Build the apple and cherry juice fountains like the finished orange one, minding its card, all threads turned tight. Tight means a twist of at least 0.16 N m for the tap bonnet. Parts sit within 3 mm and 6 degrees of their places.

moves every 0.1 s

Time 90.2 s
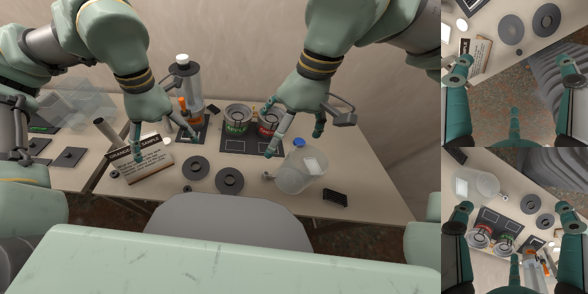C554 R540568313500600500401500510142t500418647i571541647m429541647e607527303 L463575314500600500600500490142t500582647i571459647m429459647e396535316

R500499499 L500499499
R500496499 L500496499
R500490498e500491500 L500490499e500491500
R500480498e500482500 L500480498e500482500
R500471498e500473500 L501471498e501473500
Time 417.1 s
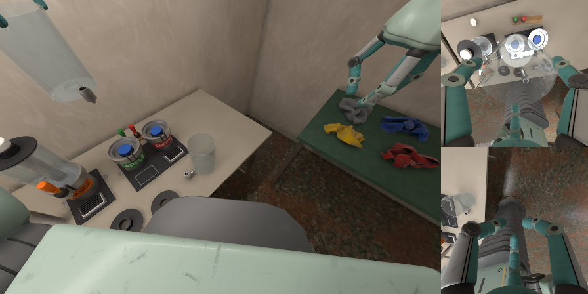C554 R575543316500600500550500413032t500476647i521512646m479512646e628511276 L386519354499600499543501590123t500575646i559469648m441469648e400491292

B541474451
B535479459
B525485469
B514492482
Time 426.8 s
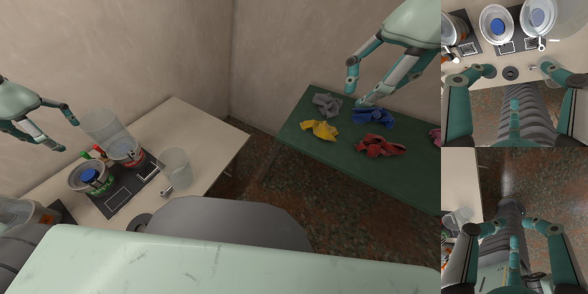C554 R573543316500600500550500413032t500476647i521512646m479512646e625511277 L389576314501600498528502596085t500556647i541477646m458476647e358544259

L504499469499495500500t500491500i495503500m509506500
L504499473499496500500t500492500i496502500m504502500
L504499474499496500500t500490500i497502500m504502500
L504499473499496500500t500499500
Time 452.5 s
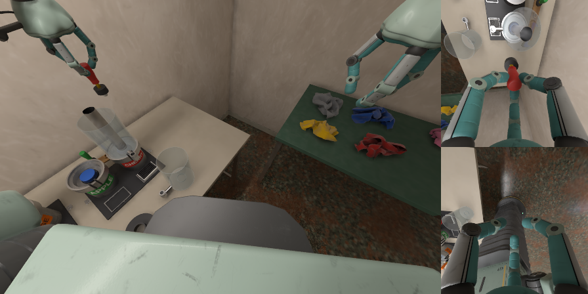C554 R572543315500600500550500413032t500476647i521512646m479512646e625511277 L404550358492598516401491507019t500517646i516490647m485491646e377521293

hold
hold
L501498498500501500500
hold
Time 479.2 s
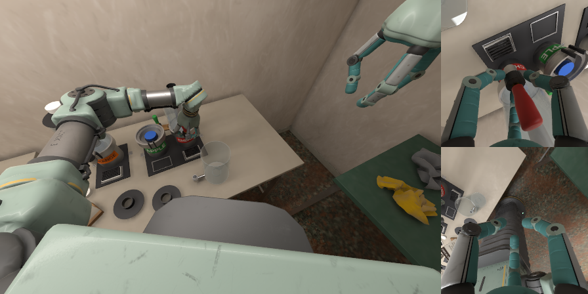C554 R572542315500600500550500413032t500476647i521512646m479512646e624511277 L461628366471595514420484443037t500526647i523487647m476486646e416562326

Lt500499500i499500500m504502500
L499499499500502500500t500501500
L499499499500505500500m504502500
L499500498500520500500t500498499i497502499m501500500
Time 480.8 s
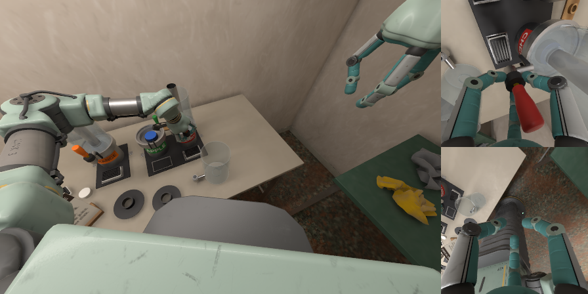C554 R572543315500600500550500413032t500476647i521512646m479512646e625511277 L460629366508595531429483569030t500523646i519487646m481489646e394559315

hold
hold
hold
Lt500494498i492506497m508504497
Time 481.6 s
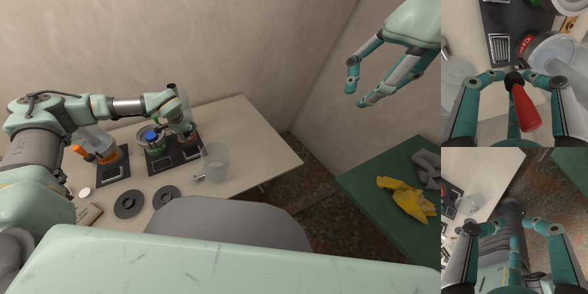C554 R572543315500600500550500413032t500476647i521512646m479512646e625511277 L460629366503595532418484555035t500525646i522485647m479486647e396560317

L503499500501443501500
L503499500500441501500
L503499500500441500500i501500500m498499500
L503499500500441500500
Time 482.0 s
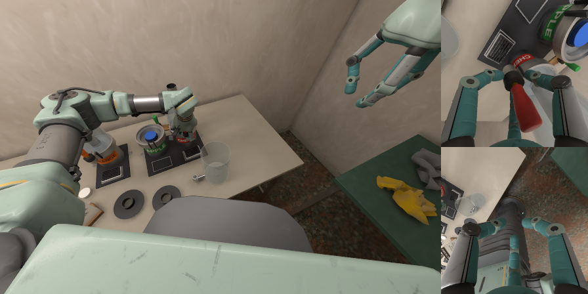C554 R572543315500600500550500413032t500476647i521512646m479512646e624511277 L460629366479595525403484482040t500528646i524484646m476486646e407561323

L502499500501444500500
L501498500501460500500t500501500i501500500
L500498499500479500500m499499501
L499498499500493500500i501501501
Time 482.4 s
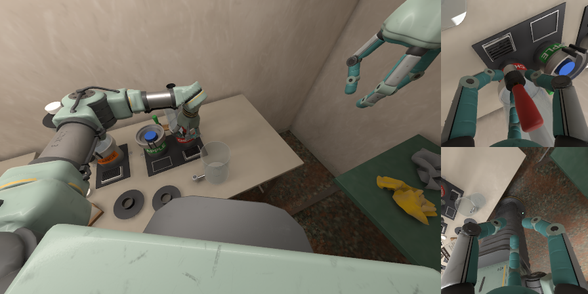C554 R572543315500600500550500413032t500476647i521512646m479512646e624511276 L460629366471595514420484443042t500529646i525485646m475485646e415563326

hold
hold
hold
L500499499500501500500t500496500i495503500m504503500
L499499499500502500500
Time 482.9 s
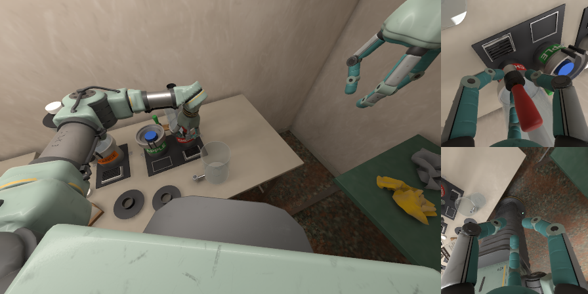C554 R572543315500600500550500413032t500476647i521512646m479512646e625511277 L461629366470594514420484442041t500528646i524486647m475485647e416563326

Lt500496501i495503500m505503500
L499499498500502500500t500496501i499500500m505503500
Lt500501500m505503500
L499499499500505500500t500498499i497502499m502501499
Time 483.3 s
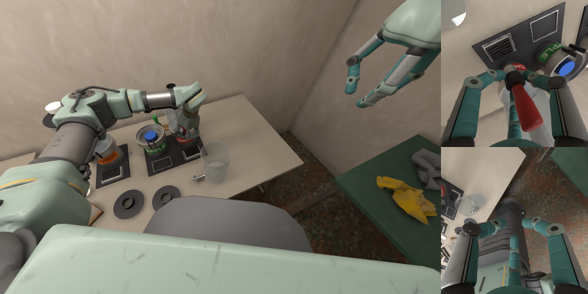C554 R572543315500600500550500413032t500476647i521512646m479512646e624511277 L460629366471594515419483444034t500525647i522487647m480488647e415563326

L498499498500519500500t500493497i490507496m508504496
L498499497500536500500t500488496i486509494m512507494e483495494
L497499497500550500500
L496499497500556500500t500490496
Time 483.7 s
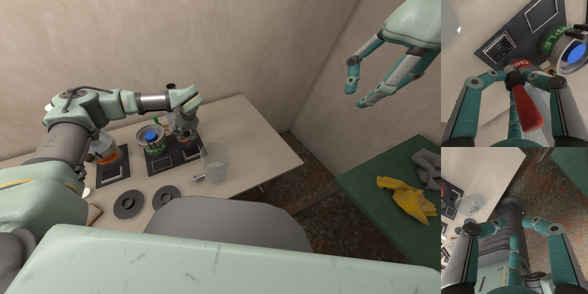C554 R572543315500600500550500413032t500476647i521512646m479512646e624511276 L460629366477594523405483474031t500524647i521487647m480489647e410561324

L496499498500558499500m512506494
L496499498500559500500t500489496i486510493m514507493
L496499499500559500500t500488495i484511492m516508492
L496499499500556500500t500487495i483512491m517509492e472494483
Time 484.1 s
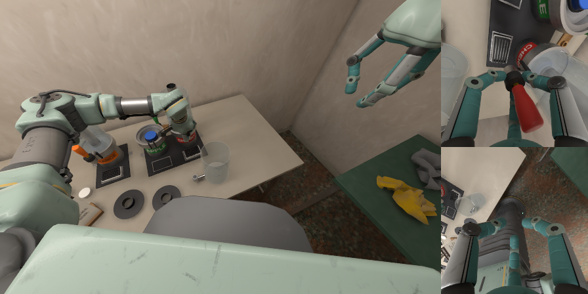C554 R572542315500600500550500413032t500476647i521512646m479512646e624511277 L460629366494595532407484533031t500523646i520487647m481489646e399560318

L497499499501540499500m517509491
hold
L499499499501507500500
hold
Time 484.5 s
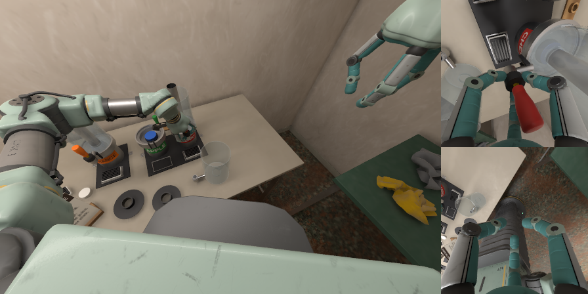C554 R572542315500600500550500413032t500476647i521512646m479512646e625511277 L460629366509594531430484569030t500523646i520487647m481489646e394559315

hold
hold
L499498499500499500500t500494497i491506496m509505496
L499498499500495500500t500500499i499500500m500500501
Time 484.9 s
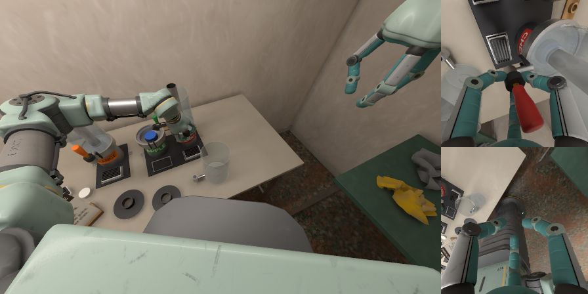C554 R572543315500600500550500413032t500476647i521512646m479512646e624511277 L460629366508595531429484569031t500523646i520487647m480488647e394559315

L500498499500480500500t500501500i501499500m499499500
L501499499500463500500t500503500i502499500m498499500
L502499499500449500500t500504500i503499499m497499499
L503499500500443500500t500505500i504498499m496499499
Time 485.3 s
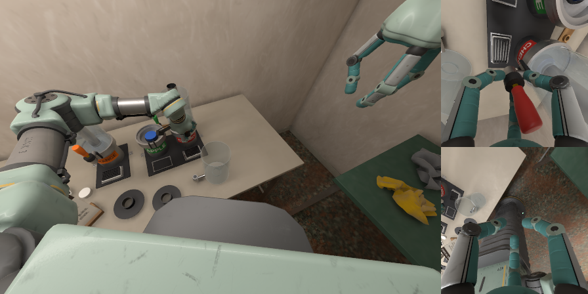C554 R572542315500600500550500413032t500476647i521512646m479512646e625511277 L460629366498595532410484541037t500526646i523486647m478486647e399560318

L503499500501441500500m496499499
L503499500501441500500i502499500
L502499500500441500500e537503517
L502498500500444500500
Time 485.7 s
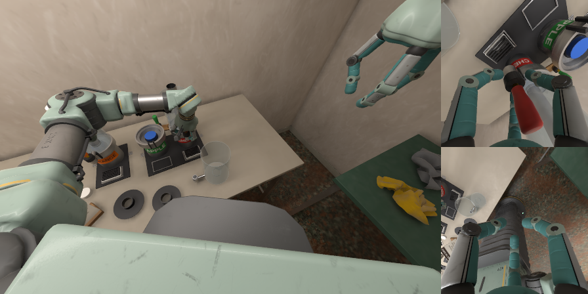C554 R572543315500600500550500413032t500476647i521512646m479512646e624511277 L460629366476595521407484466044t500529646i526485646m474485646e410562324

L501498500500460500500
Li500501500
L499499499500493500500
hold
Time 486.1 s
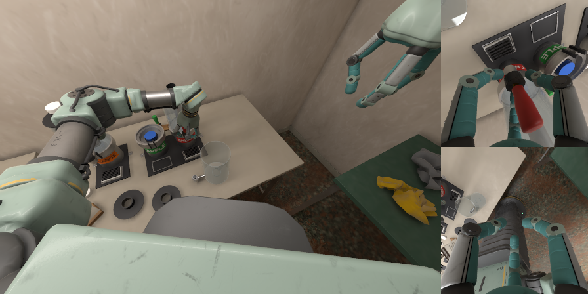C554 R572542315500600500550500413032t500476647i521512646m479512646e624511276 L460629366471595514420484443044t500529646i526485646m474485646e415562326

hold
hold
Lt500496500i496502500m503502500
L500498499501501500500
L500498499501502500500t500496500m503502500
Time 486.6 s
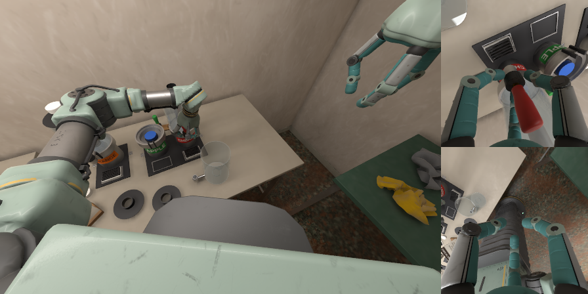C554 R572542315500600500550500413032t500476647i521512646m479512646e624511277 L460629366471595514420484443040t500527646i524486646m475486646e416562326

Lt500496500i496502500m503502500
L499499499500502500500t500501500m503502500
L499499499500505500500t500501500i500499500m503502500
L498499498500519500500m503502501
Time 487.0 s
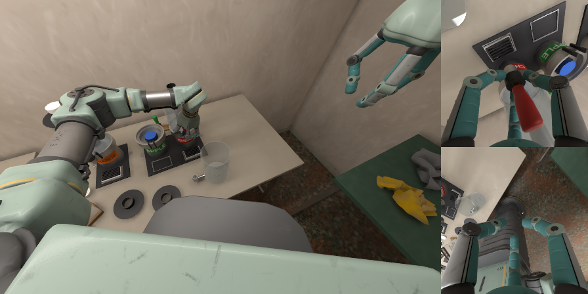C554 R572542315500600500550500413032t500476647i521512646m479512646e624511277 L461629366471595515418484444035t500526647i522487647m479488646e415562326

L497499498500536500500m504502501
L497499497500550500500i500501500m500499500
L497499496500556500500t500495499i493505498m506503497
L496499496500558500500t500490496i487509494m512506493
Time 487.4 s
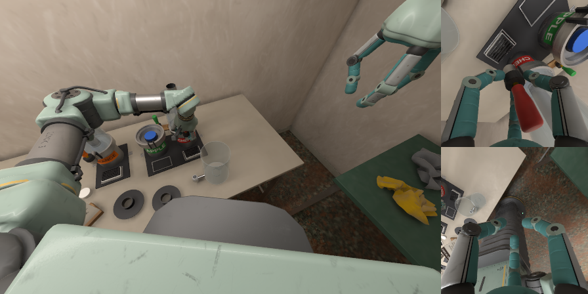C554 R572542315500600500550500413032t500476647i521512646m479512646e624511276 L460629366482595527402484491034t500526646i522486647m480489647e407561323

L496499497500559500500t500487495i483511492m516509492
L495499498500559500500m516508492
L496498499500556500500i486512493e472493483
L496498499501539500500e483496489
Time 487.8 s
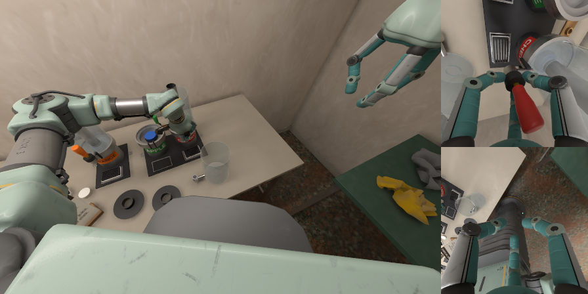C554 R572542315500600500550500413032t500476647i521512646m479512646e624511277 L460629366503595532418484555031t500523646i519485646m481490646e396560317

L497498499501521500500i487513493e492496495
hold
hold
hold
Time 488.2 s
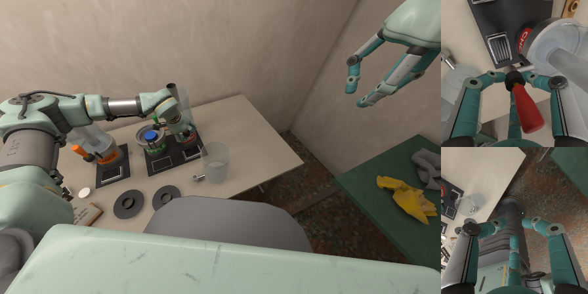C554 R572542315500600500550500413032t500476647i521512646m479512646e624511277 L460629366509594531430483570031t500524646i519486646m481490646e394559315

hold
L498498499500498500500t500494498i494507497m508504496
L498498499500494500500t500499500i499500500m501500500
L499498499500479500500t500501500i501499500m499499500
L500498499500462500500t500503500i502499500m498499500
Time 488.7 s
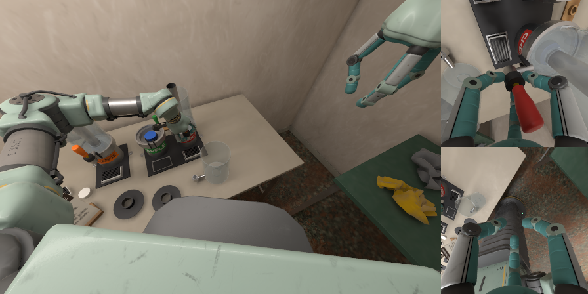C554 R572542315500600500550500413032t500476647i521512646m479512646e624511277 L460629366507595532426483565034t500524646i520484646m479488647e394559316

L502499499500448500500t500504500i503499500m498500500
L503499500500442500500t500502500m499500499
L503499501500441500500m499500499
L503498501501441500500
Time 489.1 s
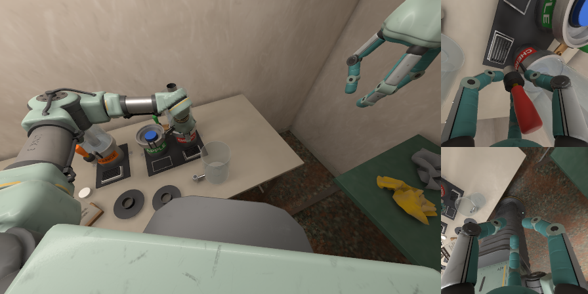C554 R572542315500600500550500413032t500476647i521512646m479512646e624511277 L460629366487595529402484508039t500527646i523483646m477487646e404561321

L502498500501441500500t500501500i501501500m498499500
L502498500501444500500i501501500m498498500
L501499500500460500500i501501500
L500499499t500501500i501501500
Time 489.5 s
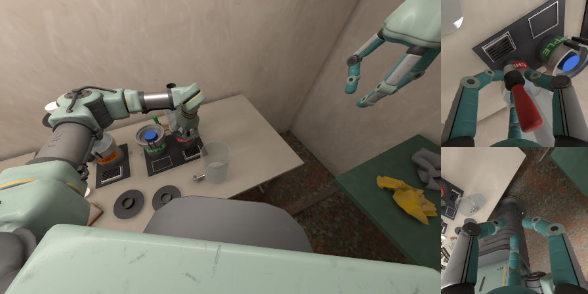C554 R572542315500600500550500413032t500476647i521512646m479512646e624511277 L460629366472595516416484448041t500528646i524484646m475486646e414563326

L499499499500493500500i501501500
Li501501500
hold
hold
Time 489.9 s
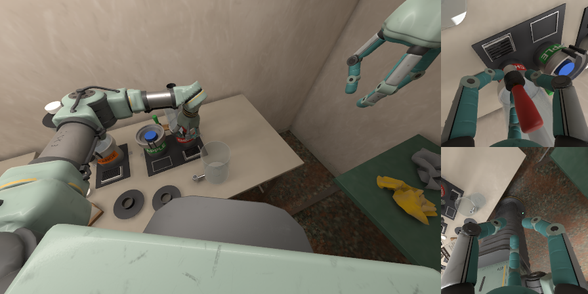C554 R572542315500600500550500413032t500476647i521512646m479512646e624511277 L460629366471595514420484442042t500529646i525485647m475486646e416563326

L500499498500501500500t500496500i496503500m503502500
hold
Lt500496500i496502500
L499498499500501500500t500496500i496502500m503502500
